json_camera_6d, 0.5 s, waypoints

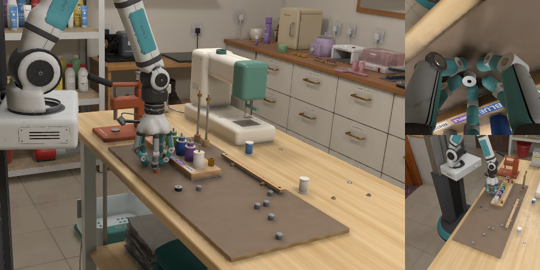R -149 78 1642, -5 96 27, 86 -10 50, 32, tips 0 -24 147, 22 -7 146, 13 20 146, -14 20 146, -23 -7 147. Camera 1410, 5 -95 -31
{"arm": {"position": [-0.149, 0.078, 1.642], "rotation": [-0.511, -0.253, 0.822, 0.858, -0.098, 0.503], "gripper": 0.032, "thumb": [0.000, -0.024, 0.147], "index": [0.022, -0.007, 0.146], "middle": [0.013, 0.020, 0.146], "ring": [-0.014, 0.020, 0.146], "little": [-0.023, -0.007, 0.147]}}

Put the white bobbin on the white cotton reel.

{"arm": {"position": [-0.145, 0.079, 1.640], "rotation": [-0.511, -0.260, 0.820, 0.858, -0.096, 0.504], "gripper": 0.033, "thumb": [0.000, -0.024, 0.147], "index": [0.024, -0.008, 0.147], "middle": [0.015, 0.019, 0.147], "ring": [-0.014, 0.020, 0.146], "little": [-0.022, -0.007, 0.147]}}
